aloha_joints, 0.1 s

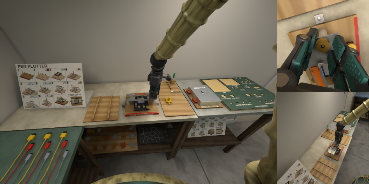R joints 153 1 11 114 -10 -40 137, 662 -136 108, 0 0 -100, -87 50 0, 30. Torso joints 530. Base. Head -3 39. Camera 136 -5 550, 78 -4 -63, -5 -100 0
[2.668, 0.024, 0.193, 1.991, -0.170, -0.697, 2.389, 0.27, 0.530, 0.000, 0.000, 0.000, -0.050, 0.679]

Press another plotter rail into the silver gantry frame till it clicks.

[2.678, 0.024, 0.195, 1.987, -0.167, -0.709, 2.386, 0.27, 0.530, 0.000, 0.000, 0.000, -0.049, 0.680]
